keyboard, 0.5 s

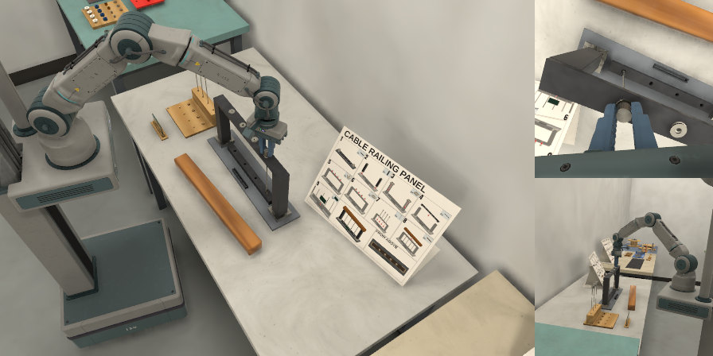R -2 977 909, 0 100 0, -87 0 50, 16. Base. Camera 1220, 0 77 63, 100 0 0

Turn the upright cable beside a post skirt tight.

> d1 s1 e59 x9
